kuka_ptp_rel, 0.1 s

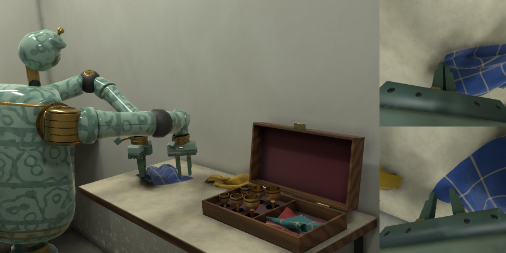R joints 92 6 -95 54 114 -96 31, 611 -60 28, 1 -2 -100, -72 69 -2, 29. L joints 115 5 -122 95 122 -70 43, 456 -1 51, 0 0 -100, 85 52 0, 2. Torso joints 261. Base. Camera -373 -1504 586, 57 80 -21, 80 -59 -8

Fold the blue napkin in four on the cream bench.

R: PTP_REL {A1 -0.17, A2 -0.06, A3 -0.01, A4 -0.13, A5 -0.18, A6 0.16, A7 -0.11}
L: GRIP(0.0)
